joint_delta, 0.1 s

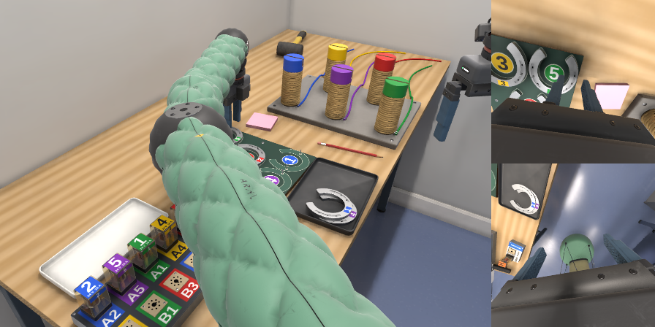R joints 96 41 -83 120 -81 97 -100, 636 -88 263, 0 0 -100, 0 -100 0, 110. L joints 82 18 -82 35 81 -87 66, 1093 261 46, 0 0 -100, 76 -65 0, 33. Torso joints 612. Camera 142 364 592, 80 -12 -59, -14 -99 1

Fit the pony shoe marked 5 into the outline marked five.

L522507500513508478507500
